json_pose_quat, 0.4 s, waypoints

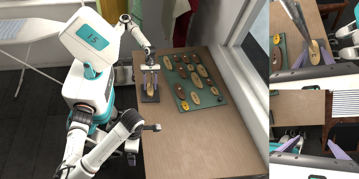R 321 -340 1092, 0 0 -100, 0 -100 0, 128. L 374 160 866, 7 -54 -84, -99 -13 0, 60. Base. Camera 364 -594 1866, -8 59 -80, 99 11 -2
{"right": {"position": [0.321, -0.340, 1.092], "rotation": [0.001, -1.000, 0.000, 0.000], "gripper": 0.128}, "left": {"position": [0.374, 0.160, 0.866], "rotation": [0.188, 0.721, -0.632, 0.214], "gripper": 0.060}, "base": [0.000, 0.000, 0.000]}

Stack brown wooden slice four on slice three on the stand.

{"right": {"position": [0.320, -0.339, 1.092]}, "left": {"position": [0.370, 0.207, 0.915], "rotation": [0.182, 0.728, -0.627, 0.209]}}
